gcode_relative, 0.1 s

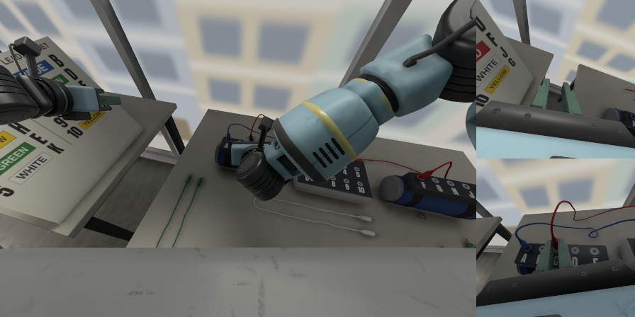R 517 -39 941, 88 1 -48, 1 -100 0, 11. L 566 347 1048, 81 -7 -59, -9 -100 0, 25. Base. Head 0 54. Camera 185 0 1303, 59 0 -81, 0 -100 0

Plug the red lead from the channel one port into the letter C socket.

T1 G91 G1 X0.3 Y0.4 Z-4.4 A0.0 B0.0 C0.0 S0.0
